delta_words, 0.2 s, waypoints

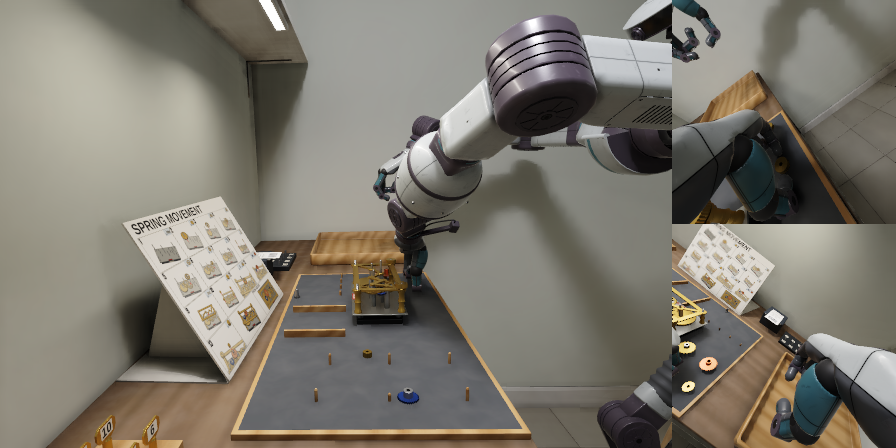R 187 145 1317, 0 100 0, -100 0 -7, 18, tips 24 31 133, 26 85 135, 9 54 93. L 199 348 1038, 0 100 0, -10 0 -99, 21, tips 24 -30 133, 25 -87 135, 9 -55 92. Base. Camera 357, 0 16 99, 100 3 0

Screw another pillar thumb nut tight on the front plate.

R left 1 open 1t500500500i499501500m500500500 L down 2 tipaway 0 close 2t500497500i500502501m500500500 B500500500
